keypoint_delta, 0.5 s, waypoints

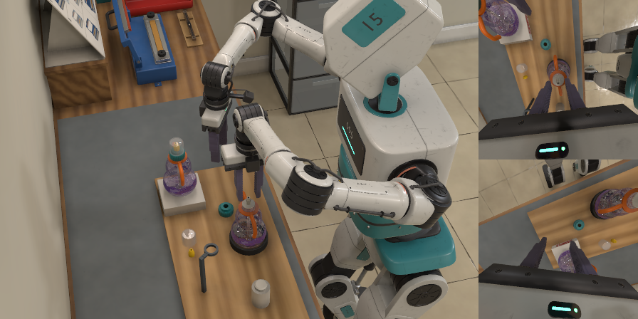R -71 1357 1430, 1 100 0, -27 0 -96, 60. L 9 1331 1237, -1 100 1, 97 0 25, 36. Camera 1533, -1 70 72, 100 1 0

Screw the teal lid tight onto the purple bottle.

R514581425489501502509501498 L536456445541500577397484515
